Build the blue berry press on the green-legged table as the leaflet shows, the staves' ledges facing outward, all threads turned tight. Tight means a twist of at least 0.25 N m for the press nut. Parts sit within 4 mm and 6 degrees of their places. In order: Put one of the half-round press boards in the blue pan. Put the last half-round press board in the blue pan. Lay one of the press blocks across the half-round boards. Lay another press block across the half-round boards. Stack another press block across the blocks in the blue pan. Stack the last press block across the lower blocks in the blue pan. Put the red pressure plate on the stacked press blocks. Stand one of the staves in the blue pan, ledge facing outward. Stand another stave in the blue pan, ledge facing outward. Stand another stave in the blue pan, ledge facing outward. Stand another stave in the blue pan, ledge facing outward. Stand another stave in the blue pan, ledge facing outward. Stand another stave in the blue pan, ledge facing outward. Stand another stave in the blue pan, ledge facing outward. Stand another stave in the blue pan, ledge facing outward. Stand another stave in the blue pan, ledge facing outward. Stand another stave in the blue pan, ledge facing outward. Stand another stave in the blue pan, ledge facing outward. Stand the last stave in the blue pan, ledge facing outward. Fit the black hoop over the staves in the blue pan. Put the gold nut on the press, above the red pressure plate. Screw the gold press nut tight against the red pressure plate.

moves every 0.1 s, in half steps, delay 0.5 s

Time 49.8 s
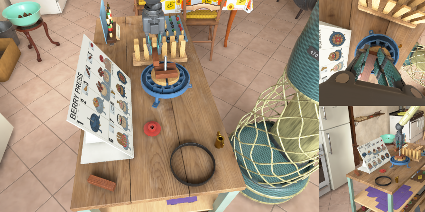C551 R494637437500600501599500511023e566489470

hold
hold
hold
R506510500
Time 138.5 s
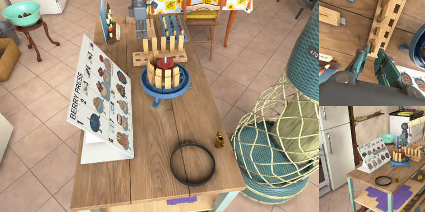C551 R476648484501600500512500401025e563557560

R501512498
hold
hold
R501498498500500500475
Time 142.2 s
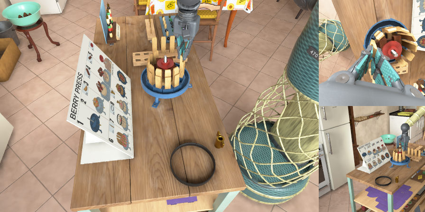C551 R522632422500600501408500540008e557514521

hold
R500500500
R500504500
R503508500
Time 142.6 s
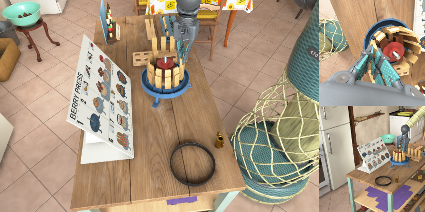C551 R522635422500600501408500540008e555515519

R503510500
R500510500
R500510500
R500510500
R500510500
R501510498
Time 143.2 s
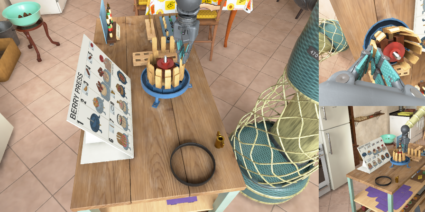C551 R522636422500600501408500540008e555515519

R501512498
R501510498e492510501
R501510498
R502510501
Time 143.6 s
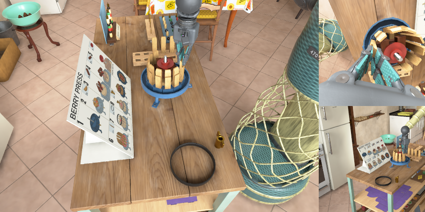C551 R522638422500600500408500540008e554515518

R502510501
R500508500
R501504498
hold
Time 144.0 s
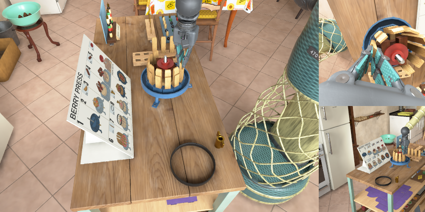C551 R522640422500600501408500540008e553516518

hold
R500500500500500500510
R500500500500500500507
hold
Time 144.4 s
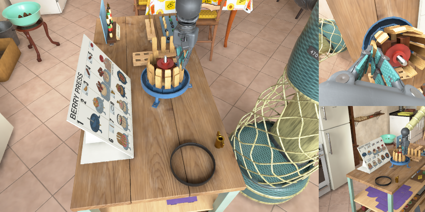C551 R522642423500600500408500540008e552518518

R501500498
R501496498
R501482498
R498466506500502500500
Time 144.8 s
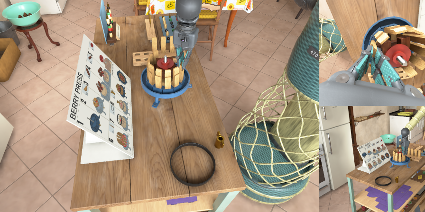C551 R522643422500600501408500540010e552517517

R486452525500512500500
R473456550500524500500e533498554
R457482579500538500500e531512566
R445508598500546500500e528520566
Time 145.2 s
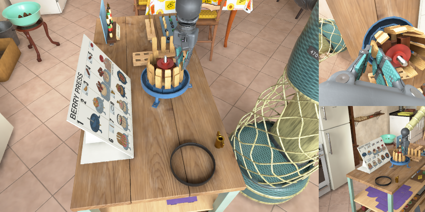C551 R522642422500600501408500540015e552517517

R442518605501550498500e528522560
R442518605501550498510e526522556
R443518604502550501500e525522550
R440518604502552501500e524522546
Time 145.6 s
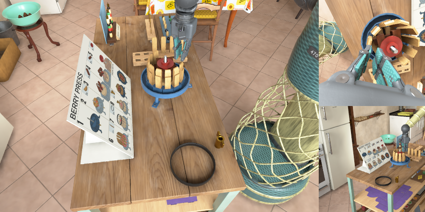C551 R519634428500600500412500548015e557515524

R440520607502552501500e520522541
R442518603502550501500e517520536
R447516597502546501500e514518527
R454518582503540500500e507516519
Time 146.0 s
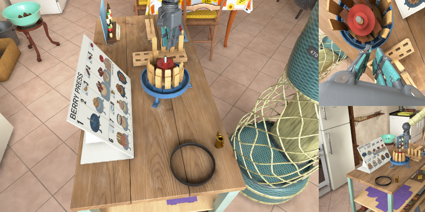C551 R507637450501600500434501575021e564521538

R469522555503526500500e499514510
R483526530502514501500e494510500
R494522510502506501500
R500514500
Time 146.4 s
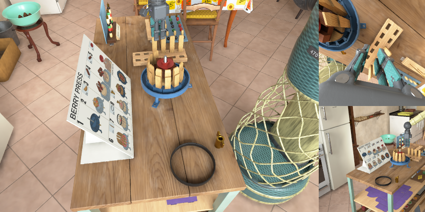C551 R495641472501600499467501594025e568526548

R501508498
R501504498
hold
hold
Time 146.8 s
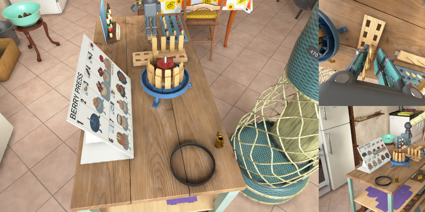C551 R488646485502600500488501599025e569529551

R503512500
R503524500
R502530501
R500528500e490514502
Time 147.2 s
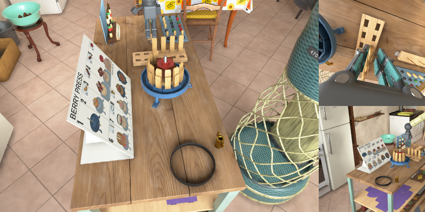C551 R488648486501600500488500599025e568530550

R501520498
R501510498
R501504498
hold
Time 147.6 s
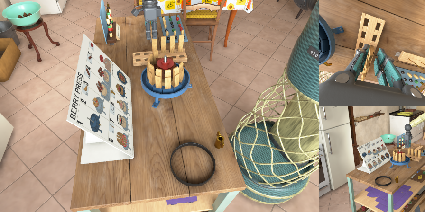C551 R488651486501600500488500599025e567530550

R501500498500500500475
hold
hold
hold
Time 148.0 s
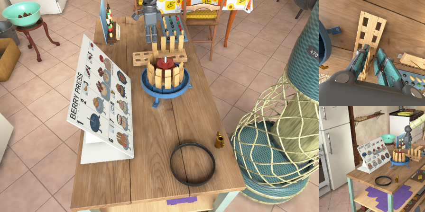C551 R488655486501600500488500599025e565532550

hold
hold
R500482500
R501460498
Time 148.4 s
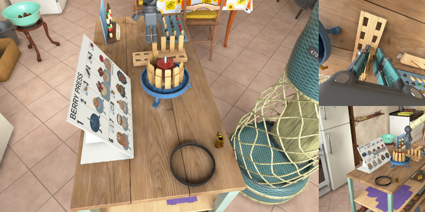C551 R488656486501600500488500599009e565532550

R504426498e529476512
R505398494500504500500e539468512
R516388475500520500500e539450497
R533396449500542500500e533432473
R549422421500562500500e523418449
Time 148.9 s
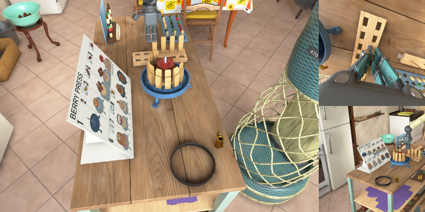C551 R488655486501600500488500599008e566532550

R560448402500578500500e514412428
R565462393500586500500e511408410
R567466394498588499500e515408400
R568466392498588499500e521410392
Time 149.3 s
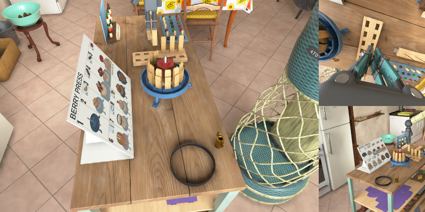C551 R489636484501600499494501600008e573525551

R568468392498588499500e526412383
R568476392497588500500e529418373
R563494398497584500500e526430370
R545538425498560499500e498464388
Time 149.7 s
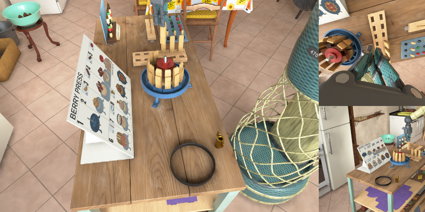C551 R501623465500600500547500588008e577506537

R525576458498534499500e466496413
R509582484498516499500e456512447
R501564496e461516469
R503540500e475514484
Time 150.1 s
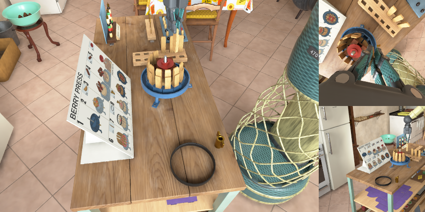C551 R515616443500600501591500542008e583486511

R503522500e488506490
R501512498e492504494
R498506499e495502496
Re498500499
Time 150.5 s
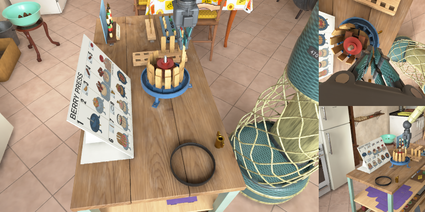C551 R521628432501600501599499512008e578482491

hold
hold
R501502498
R500506500498502499500
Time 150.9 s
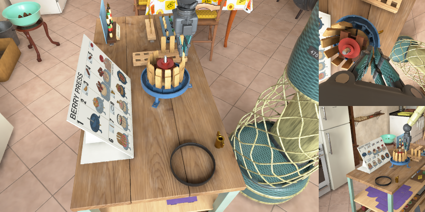C551 R522634432500600500599499512008e575485488

R498510499
R498510499
R501510498
R501510498
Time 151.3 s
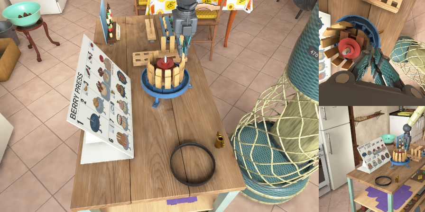C551 R522635432500600500599499512008e574485488

R500512500
R500512500
R500510500
R500508500
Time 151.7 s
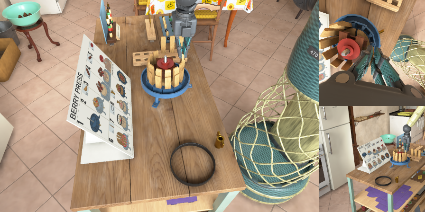C551 R521636432501600500599499511008e573486488

R500510500499500502500
R501512498
R501510498
R500510497
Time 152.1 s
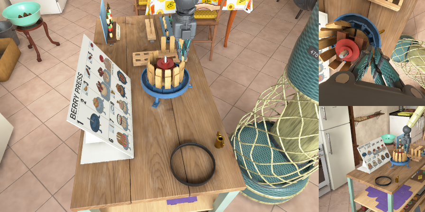C551 R521639432501600500599499511008e571486486

hold
R500502500
hold
hold
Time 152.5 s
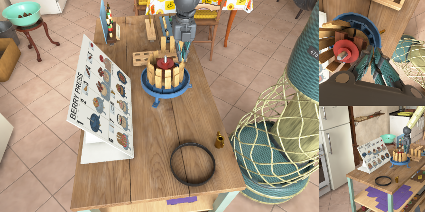C551 R521641432501600499599500511008e570487485

hold
R501502498500500500510
R501502498500500500507
hold
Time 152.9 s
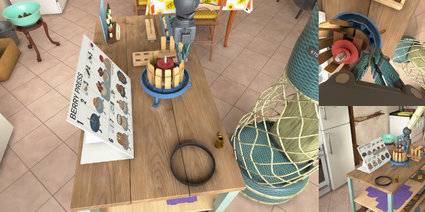C551 R521643432501600499599499511008e569487484

hold
R500490500
R500474500
R495460512500490500500e519494542
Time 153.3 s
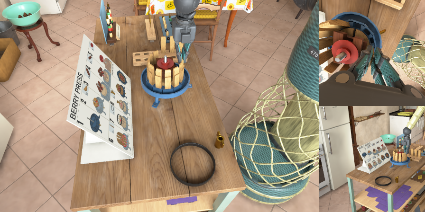C551 R521643432501600499599500511013e569488484

R487454534500472500500e521504581
R473466566500448500500e511524614
R462496597503426500500e494552640
R456518610503412500510e488574650
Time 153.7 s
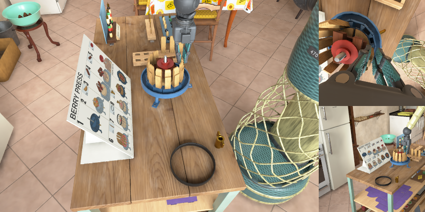C551 R521642432501600499599499511015e570487484

R454526613500408500500e493584647
R454522613500408500500e504586637
R458522611502408501500e510586624
R460522605503412503500e516584608
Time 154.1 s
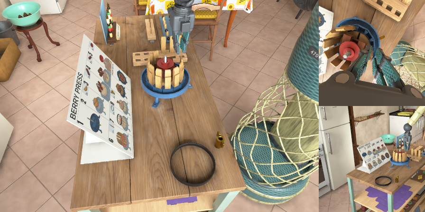C551 R518634439501600499595500531015e574488500

R460520600503418500500e517578591
R467522582503432500500e511564567
R479526553503456500500e503544539
R491526526502476501500
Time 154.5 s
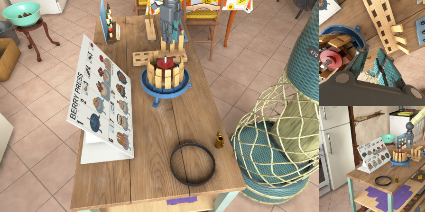C551 R509638463501600498555501583025e573506532

R496522507
R500512500
R501506498
R501504498
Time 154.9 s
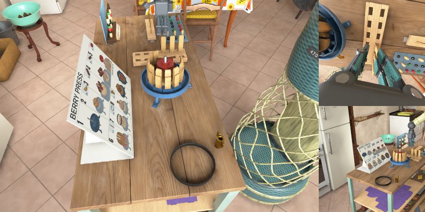C551 R501643484502600499499501600025e577523553

hold
hold
hold
R501510498
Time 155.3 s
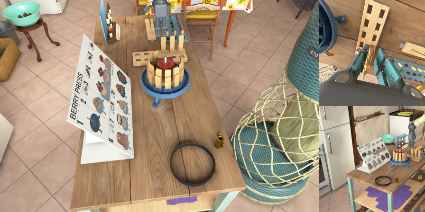C551 R499648487501600499488501599025e576527555

R501524498502500501500
R500530497
R500528497e486512498
R501520498
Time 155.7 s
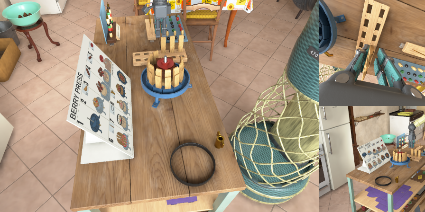C551 R499648487501600499488501599025e576527555

R503512500
R501504498
hold
R501498498500500500475
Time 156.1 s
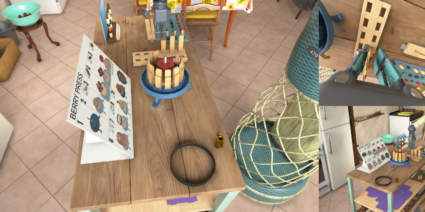C551 R499653487501600500488500599025e573527553

hold
hold
hold
hold
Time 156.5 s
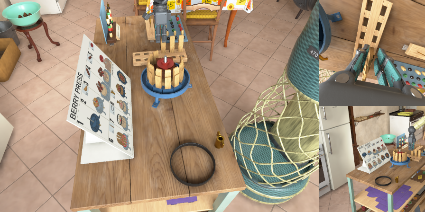C551 R499656487501600500488500599025e572529553

hold
R501484498
R502466494500504500500
R509444474500516500500e515468489
R519430450500530500500e514452475
R525424427500544500500e509434452
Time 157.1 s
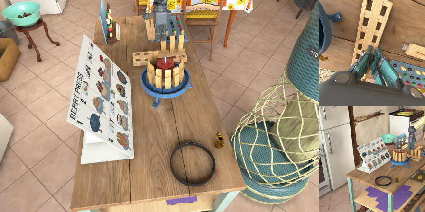C551 R500656487501600500488500599008e572529553

R531428414500554500500e506426434
R535430406500556500500e505424426
R535430406498558499500e509424421
R535430406498558499500e515424418
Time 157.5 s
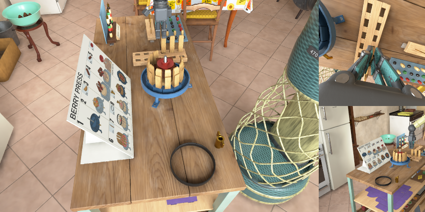C551 R500649485501600500494500600008e574525553

R534434405498558499500e517430415
R535450404498560499500e514434407
R534474408500556500500e506442403
R522524437500538500500e485472422
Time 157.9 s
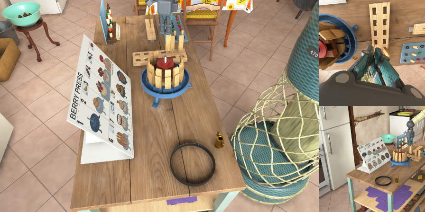C551 R506634468500600501530499595008e576509540

R509566471498518499500e463502448
R500572494e459516471
R499554502497502500500e470514483
R501530498e482508490
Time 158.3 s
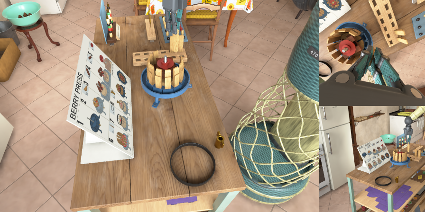C551 R513620448501600501568499573008e579493520

R503516497e491504492
R501508498e495502496
R500506500
hold
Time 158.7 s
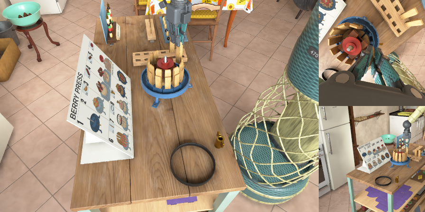C551 R516630439501600501580498560008e574491507

R500500500
hold
hold
hold
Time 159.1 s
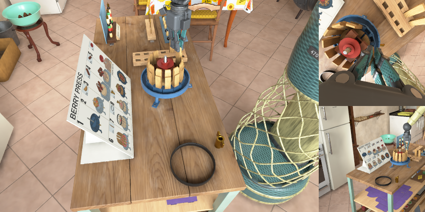C551 R516634439501600500581499559008e571492505

hold
R501504498
R503508500
R502510501
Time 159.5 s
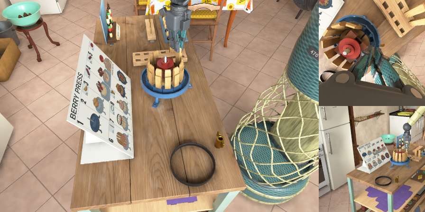C551 R516635439501600500581499559008e571492505

R500510500497500500500
R500510497
R500510500
R500510500
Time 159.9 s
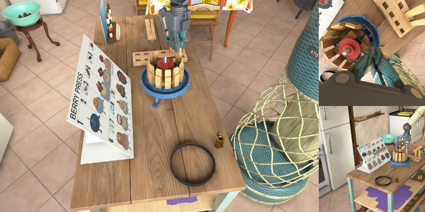C551 R516635439501600500581499559008e570492505

R501508498
R500508497
R500510497
R500512500
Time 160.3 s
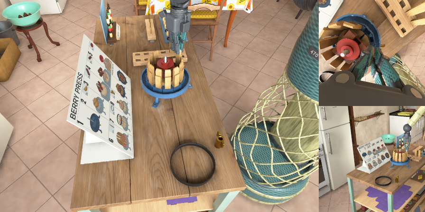C551 R516637439501600499581500559008e569493505

R500510500e493506499
R501510498e493506499
R501508498e495504496
Re497502497
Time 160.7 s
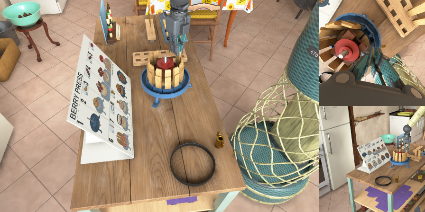C551 R516640439501600499581500559008e568494503

R500502500
hold
hold
R500500500
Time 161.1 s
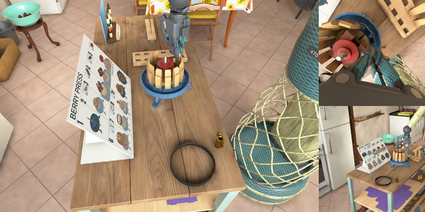C551 R516642439501600499581500559008e566495502

hold
hold
hold
R501500498500500500510
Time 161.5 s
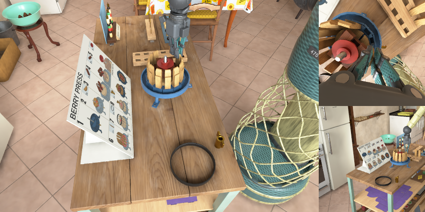C551 R516642439501600499581500559008e566495502

R501500498500500500507
hold
hold
R500492500
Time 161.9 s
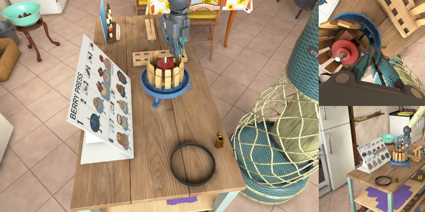C551 R516642439501600499581500559008e566495502

R500478500
R499460510502494501500
R497440531502480501500e538496564
R493446560500464500500e539516602
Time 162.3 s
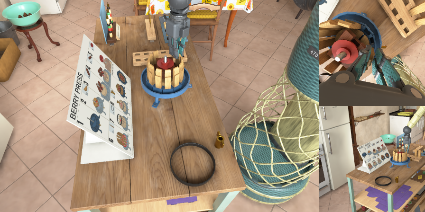C551 R516643439501600499581500559015e566495502

R489486596500444500500e527544626
R485524619501430498510e518568633
R485538626501424498500e521580633
R486538622503424500500e528582624
